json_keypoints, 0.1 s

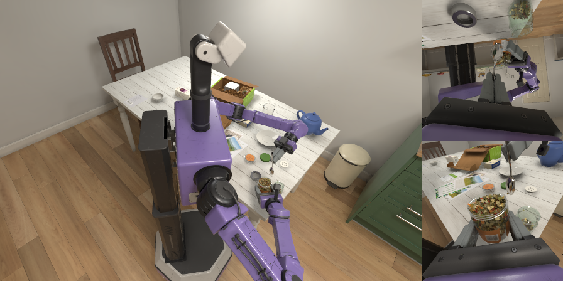R 354 -34 73, 9 90 -42, 99 -6 8, 63. L 413 60 167, -72 -56 -41, 49 -83 27, 6. Base. Camera -16 -579 966, 13 70 -70, 99 -14 4
{"right": {"points": [342.7, -142.1, 123.3, 312.5, -31.2, 69.4, 394.9, -36.4, 76.3]}, "left": {"points": [499.7, 126.8, 216.1, 419.3, 49.0, 170.7, 406.6, 70.5, 163.7]}, "base": [0.0, 0.0, 0.000]}

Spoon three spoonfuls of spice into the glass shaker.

{"right": {"points": [337.5, -118.4, 120.0, 289.8, -12.2, 74.2, 360.1, -2.7, 78.0]}, "left": {"points": [460.0, 193.2, 216.6, 380.6, 120.6, 162.5, 368.2, 136.8, 162.7]}}
